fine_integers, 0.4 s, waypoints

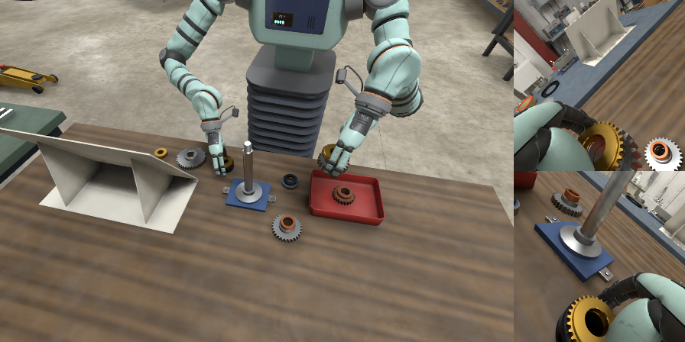R 438 -134 17, -5 17 -98, 97 26 0, 74, tips 13 -4 104, 17 83 106, 3 83 106. L 550 178 240, -3 -17 -98, -99 15 0, 58, tips 13 -5 105, 18 -75 106, 3 -75 105. Base. Camera 950 115 625, -63 -17 -76, -27 96 1
43822,-13352,1668,-18211,-23800,-1615,7432,1281,-410,10424,1749,8285,10565,308,8277,10575,55040,17839,23963,19525,-22812,1674,5764,1284,-467,10492,1755,-7473,10557,333,-7509,10519,0,0,0

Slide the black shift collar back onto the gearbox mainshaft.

43809,-13409,1674,-18213,-23805,-1614,7406,1277,-405,10425,1749,8291,10563,331,8251,10525,53310,2531,25034,18387,-23649,1551,4278,1493,-3874,9866,1665,-5371,10370,365,-6107,10319,-13,10,1
